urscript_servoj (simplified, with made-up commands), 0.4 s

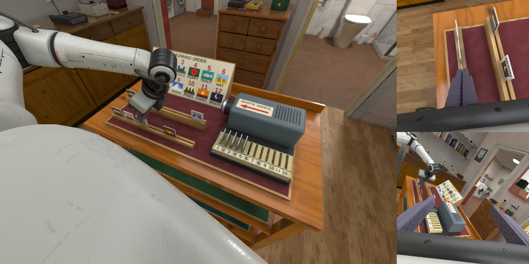R joints 25 33 35 122 -66 93 -45, 379 -229 356, 37 92 -7, 86 -32 41, 128. L joints 112 75 -123 122 -108 105 149, 332 472 64, -12 52 -85, 97 23 0, 1. Torso joints 278. Base. Head 39 49. Camera 131 49 465, 51 41 -75, 63 -78 0
right: servoj([0.4327, 0.5789, 0.6082, 2.1366, -1.1496, 1.6152, -0.7798])
right: rq_move(0)
left: servoj([1.9615, 1.3023, -2.1489, 2.1350, -1.8792, 1.8308, 2.5983])
left: rq_move(252)
set_torso([0.278])
set_base([0.000, 0.000, 0.0000])
set_head([0.6763, 0.8496])

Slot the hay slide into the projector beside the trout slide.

left: servoj([2.0118, 1.3197, -2.1031, 2.1521, -1.8422, 1.8994, 2.5537])
left: rq_move(255)
set_base([0.000, 0.000, 0.0002])
set_head([0.6749, 0.8496])
